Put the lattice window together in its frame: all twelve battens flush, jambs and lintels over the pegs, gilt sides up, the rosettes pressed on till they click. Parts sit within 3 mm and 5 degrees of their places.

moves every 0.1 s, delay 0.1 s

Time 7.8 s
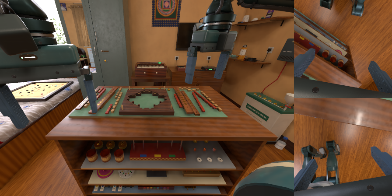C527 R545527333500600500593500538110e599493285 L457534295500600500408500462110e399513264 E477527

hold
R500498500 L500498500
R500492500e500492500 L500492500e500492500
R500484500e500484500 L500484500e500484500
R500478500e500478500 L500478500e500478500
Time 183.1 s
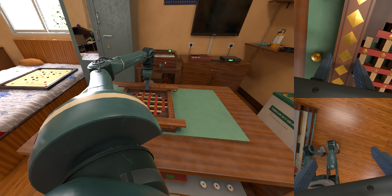C535 R606523184500600500540500408110e560490129 L502592414500600499489499401040e456542356 E566535

L500505499
L500503500
hold
L500500500
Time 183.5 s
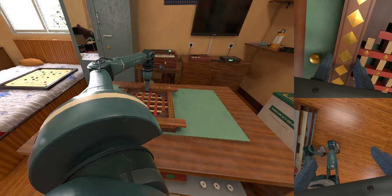C535 R606523184500600500540500408110e560490129 L502594414499600499489499401040e456542356 E566535

hold
hold
L500501500500500500515
L500501500500500500508
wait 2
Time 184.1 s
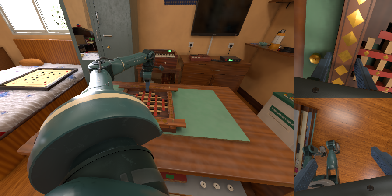C534 R606523184500600500540500408110e560490129 L502594414499600499489499401048e456542356 E566535

L500493500
L500480500
L505471501500495498486
L514468504500488496500
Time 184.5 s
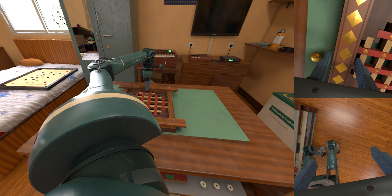C535 R606523184500600500540500408110e560490129 L502591413499600499489499401048e456542356 E566535

L523475507500480494500
L530488509501474492500
L533497511502471491500e516501505
L534500512502470491500e515500504
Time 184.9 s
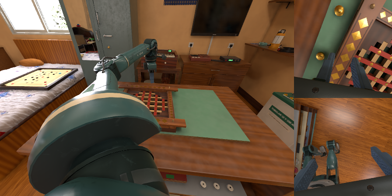C534 R606523184500600500540500408110e560490130 L511581416508600500515499401034e462543358 E566535

L532502512503471492500
L529506512504474493500
L523511510504481494500
L515515508502489497500
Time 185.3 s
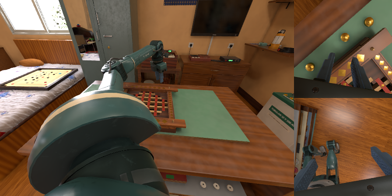C534 R606524184500600500540500408110e560490129 L524582421517598509554498416034e468544359 E566535

L508514505501495499500
hold
hold
hold
